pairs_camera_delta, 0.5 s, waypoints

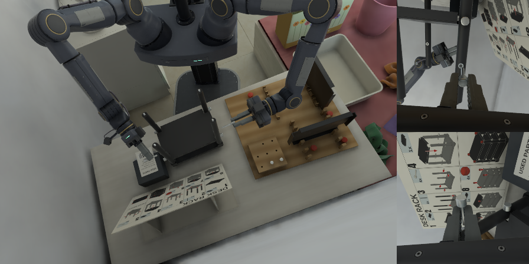R -184 93 959, 62 77 13, -5 -12 99, 5. L 139 -38 962, -91 41 5, 37 85 -38, 12. Base. Camera 1092, -17 -34 -93

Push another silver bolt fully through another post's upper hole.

R: position x=+10 y=-6 z=+11 rotation rx=+0.0 ry=-0.2 rz=-0.7 grip=-4 | L: position x=-12 y=+1 z=+1 rotation rx=+0.0 ry=+0.1 rz=+0.0 grip=-12
